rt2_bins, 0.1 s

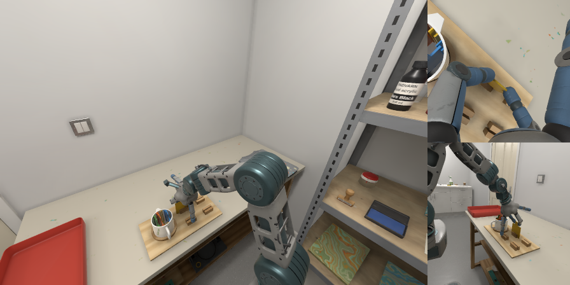R 565 -96 107, 57 1 -82, 1 -100 0, 25, tips 0 -21 157, 117 0 144, 0 23 157, -117 0 144. Base. Camera 14 110 725, 71 -52 -48, -59 -81 0

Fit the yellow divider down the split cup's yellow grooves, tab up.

0 128 128 128 128 128 128 238 128 128 128 127 128 129 128 128 128 129 128 129 128 128 128
